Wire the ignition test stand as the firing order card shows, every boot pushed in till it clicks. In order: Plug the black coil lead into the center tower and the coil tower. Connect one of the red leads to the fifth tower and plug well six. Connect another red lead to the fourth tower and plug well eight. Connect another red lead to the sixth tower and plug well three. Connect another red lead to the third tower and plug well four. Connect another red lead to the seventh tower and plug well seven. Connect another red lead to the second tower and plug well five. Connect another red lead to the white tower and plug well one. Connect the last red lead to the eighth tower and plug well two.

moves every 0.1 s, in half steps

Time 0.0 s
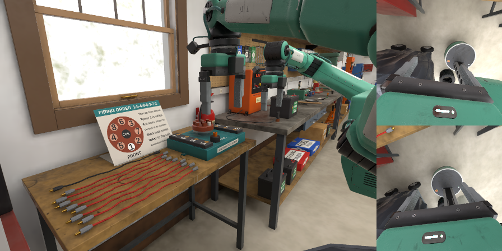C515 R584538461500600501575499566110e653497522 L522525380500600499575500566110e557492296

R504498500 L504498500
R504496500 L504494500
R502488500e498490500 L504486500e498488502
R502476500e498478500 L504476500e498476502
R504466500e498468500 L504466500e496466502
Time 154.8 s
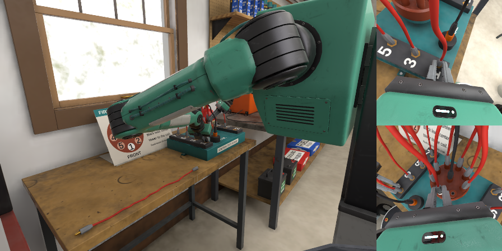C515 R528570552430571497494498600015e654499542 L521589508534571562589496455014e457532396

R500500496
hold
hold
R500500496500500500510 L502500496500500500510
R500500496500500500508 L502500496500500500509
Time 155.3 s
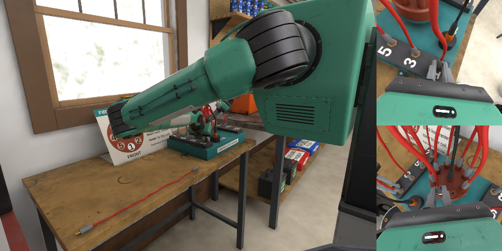C515 R528570552429571498494498600023e654499542 L522589508533571562590497456024e457532395

hold
R506490497 L497492494
R514482496 L494482487
R520470496502500498500 L489474475e484476488
R526458495503498494500 L484470468498502502500e478468482
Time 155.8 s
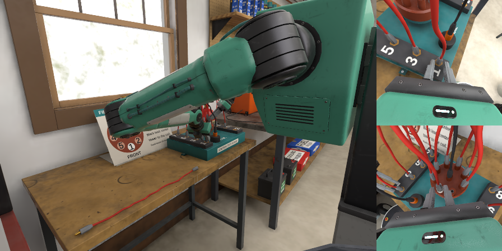C515 R531567552430571498494497600023e657498541 L520586506533571562590497456023e455530393

R527446493507494489500 L477468458493502505500
R527434491510490483500 L468468447489502507500
R522426485515486474500 L461474440485504510500
R518422482518484466500e477462507 L456482433480504514500
R514422480520482461500e461458514 L450488429476504517500
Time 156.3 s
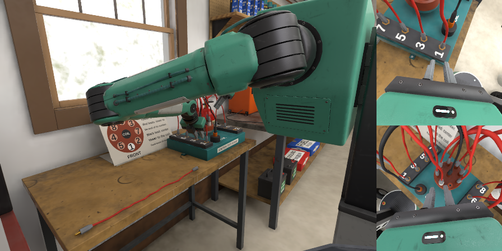C515 R537550549445584500483489598023e659491540 L511579492528581552589499454023e448519385

R512422479523480459521e447456516 L447492426474506517521
R513428476523480457500e437452515 L445494422472506519500
R513428476523480457500e433452514 L442496418470506522500
R507432471523480457500 L440492416468506522500
R502442462523480459500 L440492414468506520500
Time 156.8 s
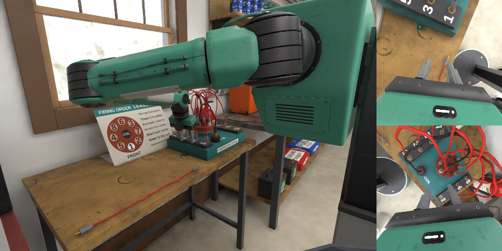C515 R541531544479597513460480589044e645479544 L496577472514595528586502449044e442505377

R490454447522480461500 L440494414470506520500e489456471
R478464432520482463500 L438494413472504521500
R464478418518484466500 L435494411472504521500
R455490405516486468500e359456486 L433496411470506520500
R450500397517486470500e352458475 L431498407470506520500
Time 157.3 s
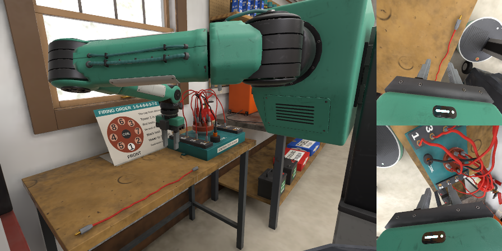C515 R534524525508595529440481578044e615466543 L479576449497600503583504444044e440495368

R448512397515486472500e349464461 L431500405472504519500
R450528401515486474500e351460445 L431502403472504519500
R457544406513486476500e360468436 L431506403472506519500
R462560418512488479500e367480427 L429510404474506519500
R466578427510490481500e375510432 L429514404474504519500
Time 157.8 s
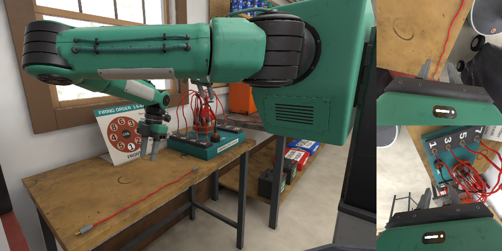C515 R521534500526586544427488567044e577456528 L459578423480596479579503439044e439490355

R469590437510492483500e386544441 L429516406474504517500
R473600443508492485500e399566447 L431518409476504517500
R476604446507492487500e411574448 L433518411478504517500
R476604446507492489500e417578441 L435518411478504517500
R476604444507494489500e424584438 L438520413480504514500
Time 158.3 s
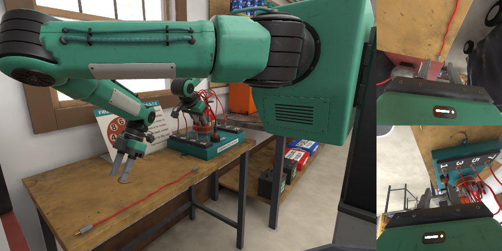C515 R512561484535577553421494561044e550472512 L440583399465585461576502436044e440490342

R476604444507494487500e430590432 L438522415481504514500e505526453
R478600450505494489500e440590430 L443526422483502514500
R481596456505494491500e457594443 L452534431485502512500e507528471
R486586465503494494500e470590451 L464536450487504510500e506534479
R491576475504496496500e479572456 L474536463491502505500e506536483
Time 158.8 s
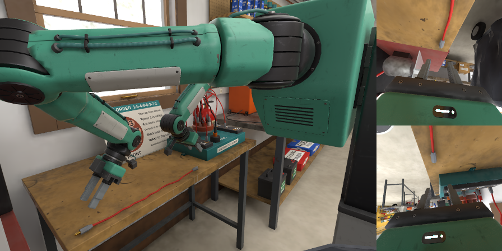C515 R505588471540570559418500557044e535497495 L425592379455574450574500433044e442497332

R494556487 L485530478494500505500
R499538492500498500500 L497528490
R502522498 L502518500
R502512502 L502510500
hold
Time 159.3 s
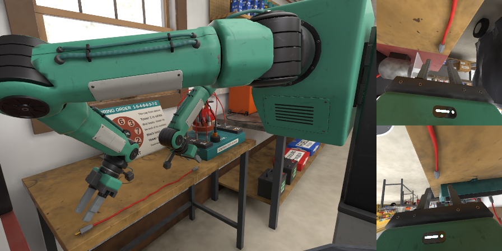C515 R504598469540569560417500556044e534505491 L423599376454572448574500433044e442501332

R504500500 L502500500
hold
hold
hold
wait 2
R504500504 L504496502
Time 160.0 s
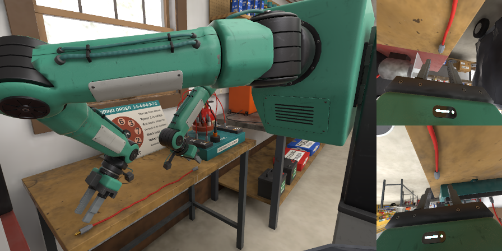C515 R504598469540569560417500556044e534505491 L423599376454572448574500433044e442501332

L504496504
hold
hold
hold
R504506500498500500483 L504508500500500500479
R504516500 L504518500498500502500
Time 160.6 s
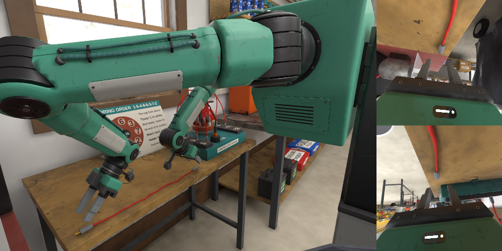C515 R504598470540569560417500556043e534506491 L423599376454572448574500433044e442502333

R504526500498500502500 L504526502
R502530500496500502500e506532501 L504530502498502502500
R504528500e509538505 L502528500e505530506
R504522500e508534501 L504522500e504530502
R504516498500500502500e506524499 L504516500
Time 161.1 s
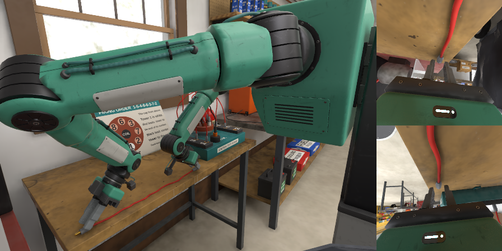C515 R505606470540571558417501556027e536513492 L423607376453571447574500433023e442508335

R502512500e502516496 L502512500
R502508502
hold
R504498500
R504496500500500500473 L504498500500500500477
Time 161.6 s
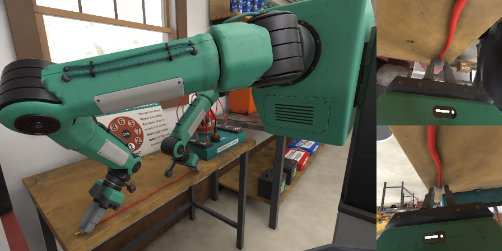C515 R505608469539571558417500556027e536515491 L423609376453571448574500433023e442509336

hold
R502498500
hold
L502496502
R502492500 L502490502
R502486500 L502484500
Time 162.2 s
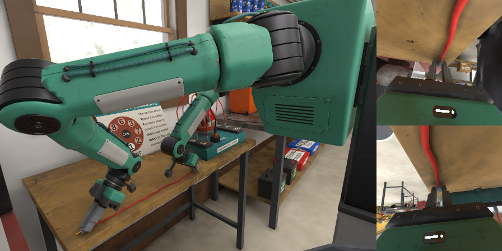C515 R505607469539571558417500556014e536515492 L423609376453571448574500433014e442509336

R504478500 L502478498
R504476500 L504474500
R502484502 L504482500
hold
hold
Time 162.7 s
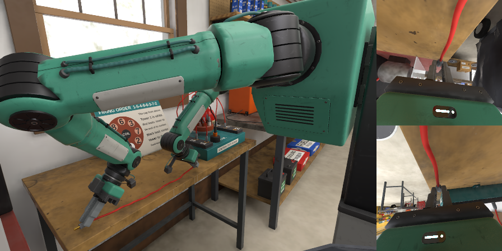C515 R505604469539571558417500556014e536512493 L424605376453571448574500433014e442507334

hold
R504494500 L502494500
R502474498 L504474502
R500452496 L507452505500498502500
R495434493498500502500e497456508 L509432507502496502500
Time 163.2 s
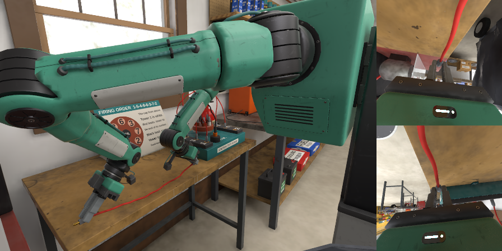C515 R504598469539571558417500556014e536509494 L424600377453571448574500433015e442505332

R495424491494502505500e500446514 L511420509506494501500
R490410487491502507500 L516408512514488502500
R488402483485502510500 L518400514521484504500
R486400481481502514500 L518396518527478505500
R486402480478502519500 L518398520531472507500e512466460
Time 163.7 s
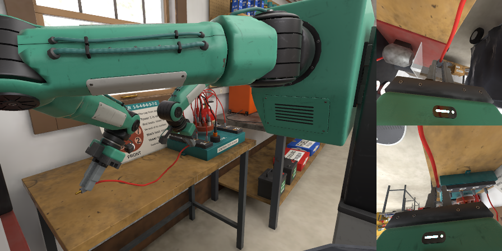C515 R501577465535579551418499557014e539493501 L427578380456576453580510441015e445496321

R483404478474502521500e512470521 L521400522535470508500e514468464
R481406476472502521500e530450537 L521400524537470508500e516472462
R481406478470502522500e532446535 L521400524539468506500e516478464
R481402476472502521500 L519398524539468508500e515478470
R483404476472504521500 L519400524539468508500e513482476
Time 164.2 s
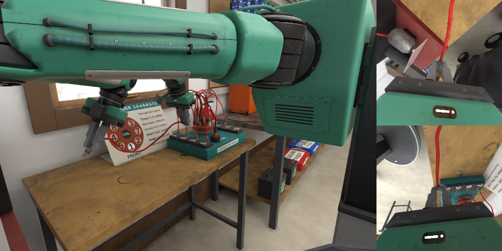C515 R495549458516595527419497559014e547479511 L432549387462588471592532477015e449488311

R481404476472504521500 L519402524537470508500e512480479
R483412478474502519500 L517410522535472506500
R486422481478502517500 L516420518531476505500
R488436485483502514500 L514434515525480505500
R492450487487500512500 L509448511519484504500
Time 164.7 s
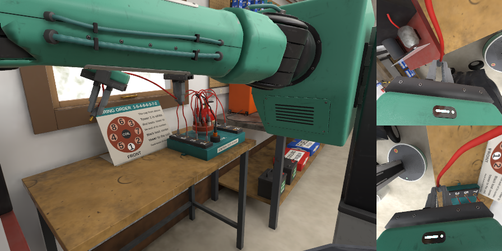C515 R490526453500600506421496561014e554473517 L436526392462592490591539511015e452484306

R497472492493500507500 L507470507510490503500
R500490498496500502500 L504488504
R502498500
hold
hold
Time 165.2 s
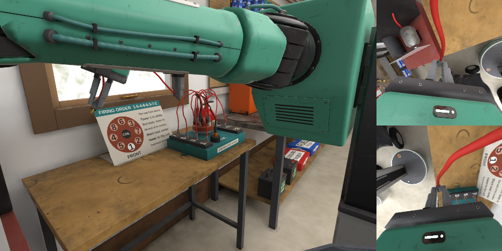C515 R489523452497600502421496561014e555473518 L436522393461592492590539517015e452483306

B500495500
B500484500
B500471500
B499460500
B499450500
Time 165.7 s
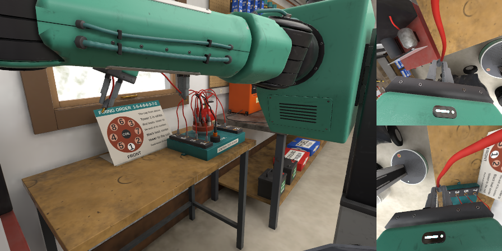C515 R497523459497600502421496561014e563473527 L443523401461592492590539517015e459483315

B500443500
B500438500
B499437500
B499438500
B500443500
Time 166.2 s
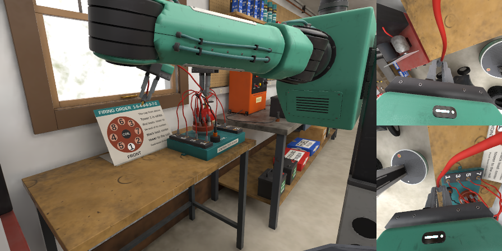C515 R517523482497600502421496561014e585473550 L463522423461592492590540517015e481483338

B500449500
B500459499
B500470499
B500484500
hold
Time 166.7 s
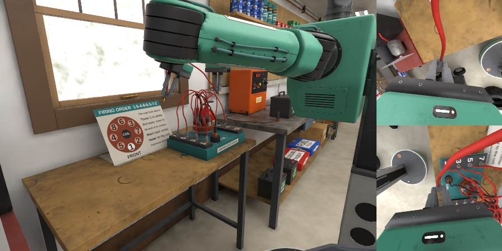C515 R533523499497600502421496561014e598473565 L480522441461592492590540517015e495484353

R497498492
hold
L504498500502502500500
hold
hold
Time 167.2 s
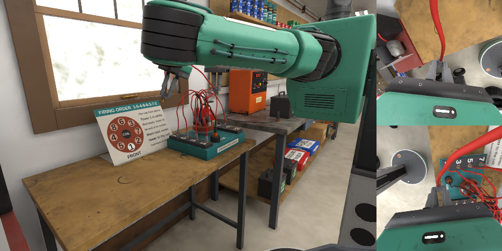C515 R532523498497600502421496561014e598473565 L479523440461592493590539517015e495484352

L504496502
hold
hold
hold
hold
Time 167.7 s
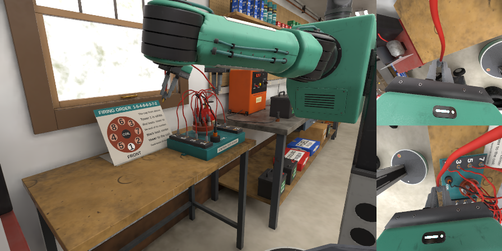C515 R532523498497600502421496561014e598473565 L478523440461592493590539517015e495484352

hold
hold
hold
hold
hold
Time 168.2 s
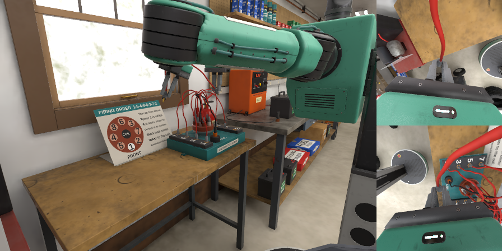C515 R532523498497600502421496561014e598473565 L479522440461592493590539517015e495484352

hold
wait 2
R514502515496500502500 L517496522504496502500
R524506531493500507500 L532494549510492503500
R532510549489500509500 L546494571514488502500
R539512558487502510500 L554492586519486504500
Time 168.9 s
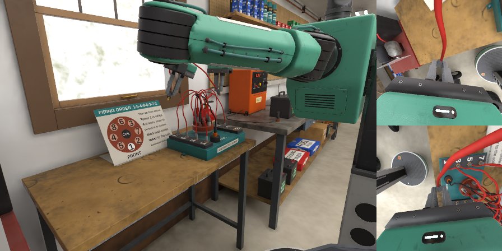C515 R536524504493600498421496561014e606476572 L484522449460592497589539524015e491482360

R544512565485502510500 L560492598523484503500e470476590
R546514569483502512500 L564492605525482503500
R546514569483500514500e601540557 L569490609525480505500
R546514569483500514500e604536548 L569492611525480505500
R546516571483502512500e612540544 L569492611525482505500
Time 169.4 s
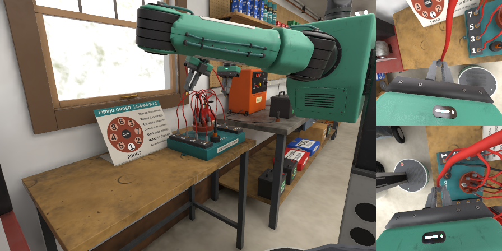C515 R546528521482597484422496563014e631486587 L499520474456590508582536545015e484475389

R546518571483502512500 L569492609525482503500
R546518567483502514500 L567490609527482505500
R544520565483502514500 L567490609527482505500
R544522565483500512500 L567490607527480505500e525488628
R542522564483500512500 L567490607525480505500e540460624
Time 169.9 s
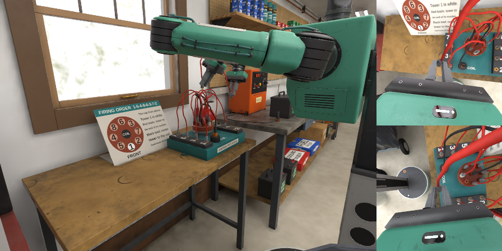C515 R559534542469590468424497564014e661497593 L518518507449584521569525568014e487473425

R539524562483502514500 L565490607525482505500e548462617
R539530558483502514500 L562490606527482505500e551484611
R534534552485502512500 L558494602527480505500e555502608
R527540545487500510500 L551502597527480505500e556512600
R522546538489500509500 L543518590525482503500e552520587
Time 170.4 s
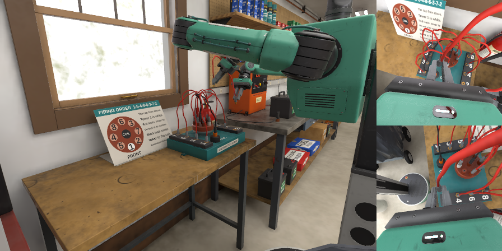C515 R568543558459580456425497566014e683504591 L535517536441575529553510584014e502468455

R518550530489502509500 L533538581521486504500e549528575
R515552524491502507500 L522560568516490502500
R512554521494500505500 L510582553510494501500
R508556515496500504500 L494598537506496501500
R506558513496500504500 L485606526e510560521
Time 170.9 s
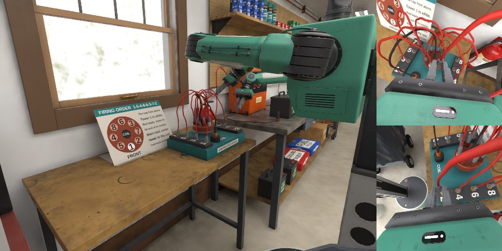C515 R572558566454574451425498566014e690511589 L540535554436570532545500590014e511480471

R503558506496500502500e498520496 L478604517e508556513
R498558498496500502500e490522497 L473594513e503560506
R495554493e486522498 L473580509e496564500
R491548489e484520500 L476564505
R490536487 L480544502
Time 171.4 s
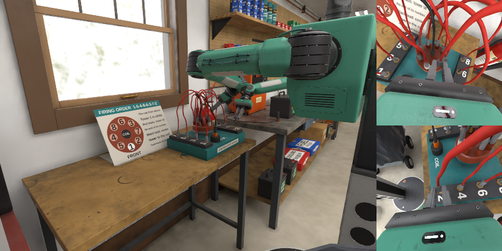C515 R571572566452571448425498566014e689516588 L535558559436570532545500589014e512495473

R492524487 L486526502
R497512490 L494512501
R499506494 L498506498
R500502496
hold
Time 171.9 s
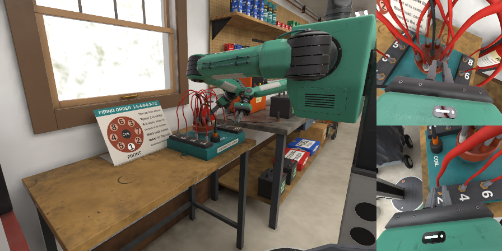C515 R570578565452571449425498566014e687518588 L532564560437570532545500589014e512498472

R500498496 L498498496
hold
hold
L502498498
hold
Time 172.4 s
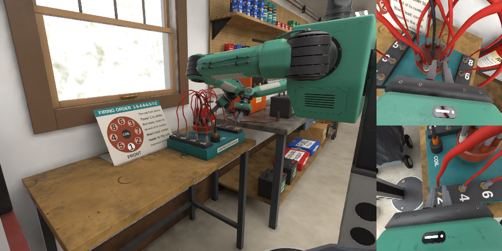C515 R570578565452571449425498566014e687518588 L532564560437570532545500589014e512498472

hold
R500498496 L500498496
R497498494 L499498494
hold
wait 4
R500502498 L502504498
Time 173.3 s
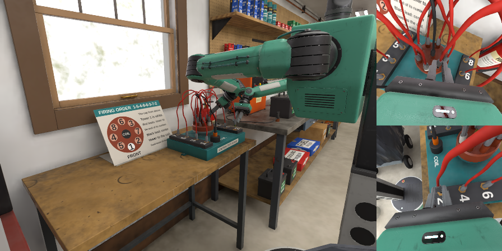C515 R569578564452571449425498566014e687518588 L532564559437570532545500589014e512498472

R498508498 L504510498
R498510498 L502510498
R500508498 L502506498
hold
R500500496 L502500496
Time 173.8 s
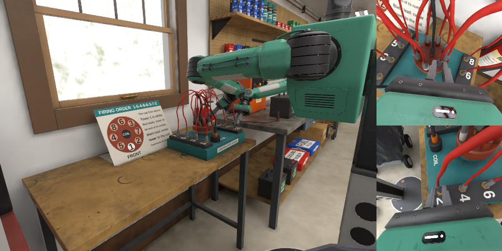C515 R569580565452571449425498566014e686519588 L532566560436570532545500589014e512500473

hold
hold
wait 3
R502504498 L500506498
R502510498 L500512498
R500512498 L500514498
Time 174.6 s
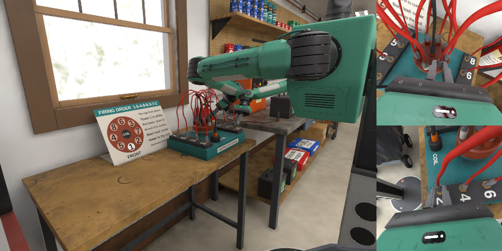C515 R569582565452571449425498566014e686520588 L532568560436570532545500589014e513501473

R500512496 L500512498
R502516496 L500514496
R502520496 L500518496
R502526498 L500528496e509512507
R502530498 L500530498e506514503
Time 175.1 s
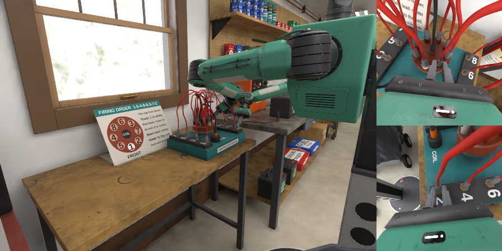C515 R569585565452571449425497566014e685522587 L533572560436569533545499589014e513503473

R502528498 L500528498e504516502
R500518498 L500518498
R500506498 L500508498
R500496498 L500498498
hold
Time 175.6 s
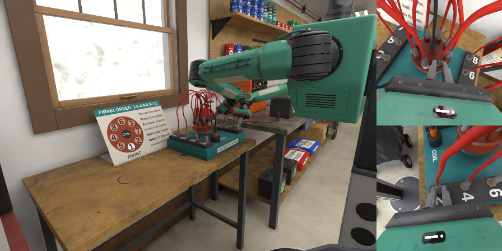C515 R569587565452571448425498566014e685523587 L532573560436570532545500589014e513503473

R500498496 L500500496
R500500496
hold
hold
hold
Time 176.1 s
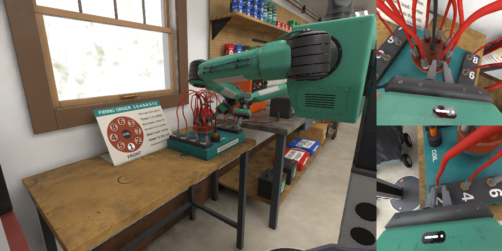C515 R569587565452571449425498566014e685523587 L532573560436570532545500589014e513503473

R500500498500500500510 L500502498500500500510
R500500498500500500509 L500502498500500500509
hold
hold
R502494498 L504494496
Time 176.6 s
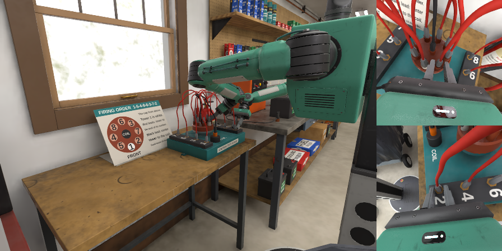C515 R569587565452571448425498566023e685523587 L532574560436570532545500589023e513504473

R506486503 L509486491
R513476509 L517476488
R518460516 L524462485
R523442522500500500537e521470504 L530448482500500500537e502470504
R523420524e525460503 L530430482e499460506
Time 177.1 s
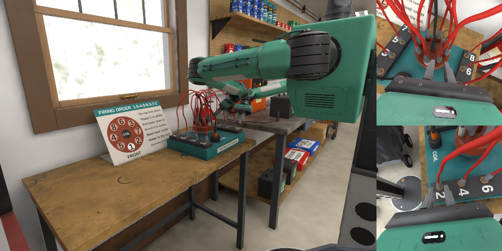C515 R573579569452571449425498567036e690518587 L537566557436570532545500589023e513499473

R520400520e525460503 L530418482e500456504
R516386518e521460504 L524412483e498454504
R514378515e516460502 L520408486e502452498
R512374513500500500500e512462503 L517404488e502452500
R511376511e506466503 L517404488e504452500
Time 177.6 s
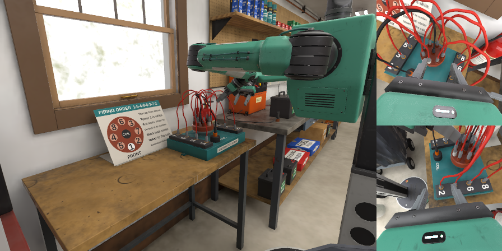C515 R577552573452571449426498567060e696506588 L543545554437570532545500589060e513486473

R511382511e502470504 L517410488e506456501
R509392509e496472504 L515416490e508456501
R507410507 L511432491e510442497
R505432506 L509450493e512442497
R502464502 L506472495e510468501
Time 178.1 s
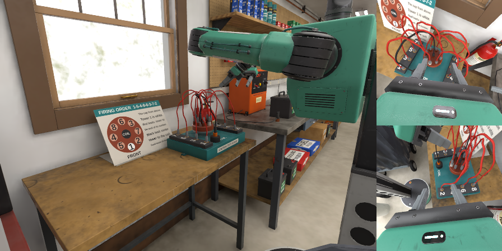C515 R580522577452571449425498567060e697499588 L547522552436570532545500589060e515472472

R502488498 L502490496e504492502
hold
hold
hold
hold
hold
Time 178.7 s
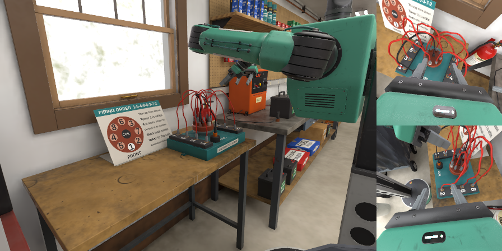C515 R580521577452571448425498567060e697499588 L547521552436570532545500589060e515470472

R499498494 L500498496
hold
hold
hold
hold
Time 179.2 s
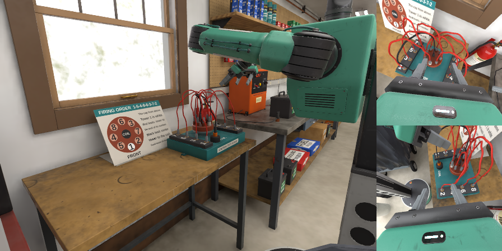C515 R580521577452571449425498567060e697499588 L547521552436570532545500589060e515470472

hold
hold
hold
hold
hold
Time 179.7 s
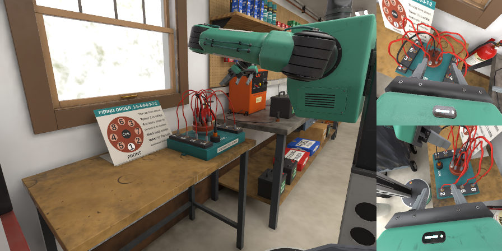C515 R580521577452571449425498567060e697499588 L547521552436570532545500589060e515470472

done
